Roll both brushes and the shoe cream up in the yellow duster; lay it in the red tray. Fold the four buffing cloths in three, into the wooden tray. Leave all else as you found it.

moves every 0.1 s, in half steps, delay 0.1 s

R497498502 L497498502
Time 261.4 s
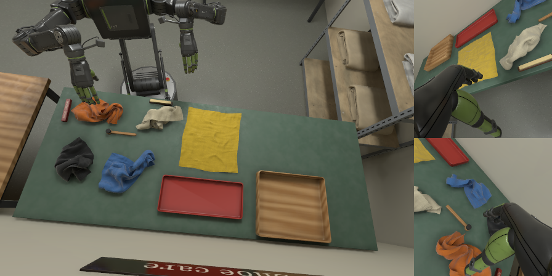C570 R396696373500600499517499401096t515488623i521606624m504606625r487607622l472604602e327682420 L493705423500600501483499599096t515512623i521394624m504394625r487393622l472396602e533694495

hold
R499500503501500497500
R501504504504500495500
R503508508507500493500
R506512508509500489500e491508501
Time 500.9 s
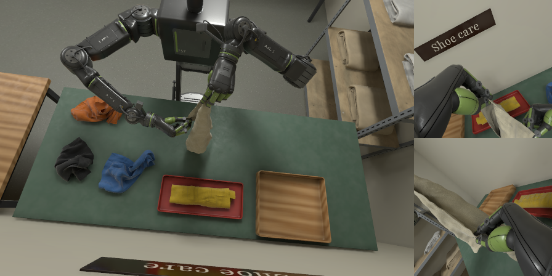C570 R496689337592514538538500408000t514542625i524549625m506552625r490543556l478541551e389664388 L513642330470590469510535593000t515459625i524454624m506450627r490457556l478458551e598643365

R470468502489514522500 L513494498497502502500
R471466500489514522500 L513494498
R474466501487514524500 L513496498
R474464501487516524500 L513496498498500501500
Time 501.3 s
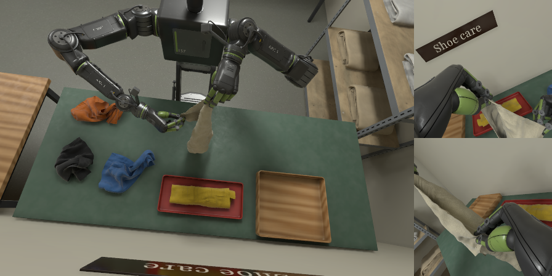C570 R490684336591532525528497404000t514542625i524549625m506552625r490543556l478542551e385650395 L516642329469590469510536593000t515459625i524454624m506450627r490457556l478458551e601644366

R476462500487516524500t507542476 L513496498498500504500
R478460500487514524500 L513496498
R481458501488514525500 L513496498498502501500
R483456500488516525500 L513496498498502501500
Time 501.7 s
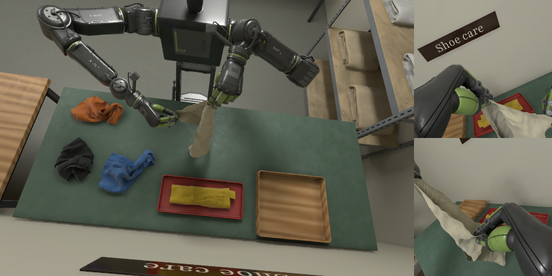C570 R485676336586550511518491402000t514542625i524549625m506552625r490543556l478542551e386633402 L519641328467589468510537592000t515459625i524454624m506450627r490457556l478458551e603646368

R483454497487516524500 L515496497497500502500
R484454499489514522500 L513494498
R489462498491512518500 L510496498498500501500
R493472500492508513500 L507496500
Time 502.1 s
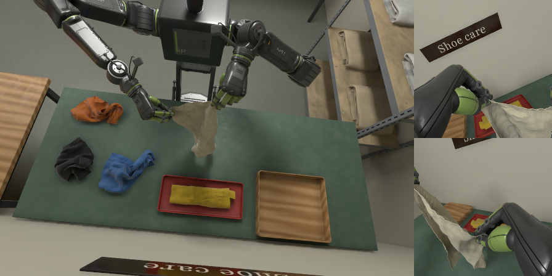C570 R481668334577564497508485401000t514542625i524549625m506552625r490543556l478542551e393615411 L521641327466588467510539592000t515459625i524454624m506450627r490457556l478458551e606648369

R496478501492508510500 L504496499
R497478499494506509500 L503496501498500501500
R496478501495506511500 L504498502
R494470502493510515500e513480518 L507496500498502501500
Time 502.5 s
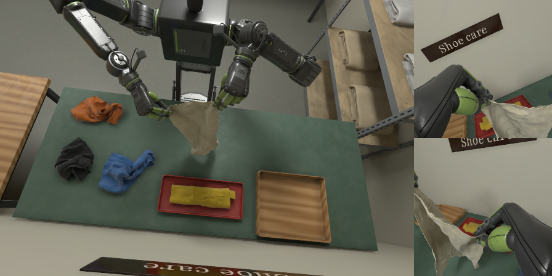C570 R480664334572569490504481402000t514542625i524549625m506552625r490543556l478542551e397608414 L522640327465587466510539591000t515459625i524454624m506450627r490457556l478458551e607648370

R493460500490514521500e516482530 L510496498
R493444500489516527500e530470540 L513500498498500501500
R495428503487518531500e533456538 L513490501497500502500
R501446504488516525500e528470522 L514494500
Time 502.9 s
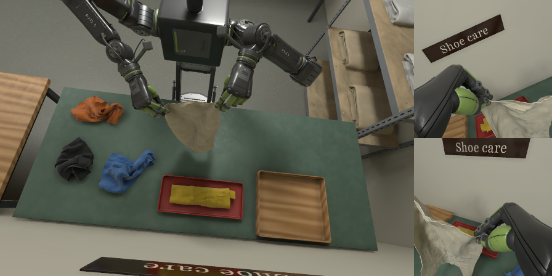C570 R478655332558578477497473404000t514542625i524549625m506552625r490543556l478542551e402603421 L525640326464587465510541591000t515459625i524454624m506450627r490457556l478458551e609649372

R502452496489514522500e524480510 L513496498499500503500
R503454493489514522500e522484504 L511498495498500504500
R504456495489514520500e520486501 L509496496
R505460497490512517500e515492497 L509496499498502501500
